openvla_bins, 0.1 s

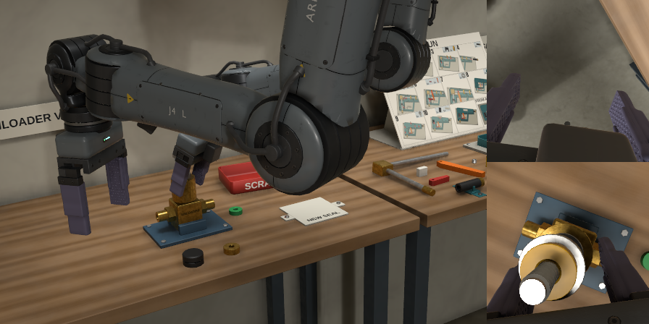R -114 43 1308, -27 83 48, 52 -29 80, 61. L -202 68 901, 5 94 33, 34 -33 88, 94. Base. Camera 1421, -5 -94 -33

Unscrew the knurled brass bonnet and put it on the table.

128 128 128 127 129 128 56 128 128 128 128 128 128 255 128 128 128
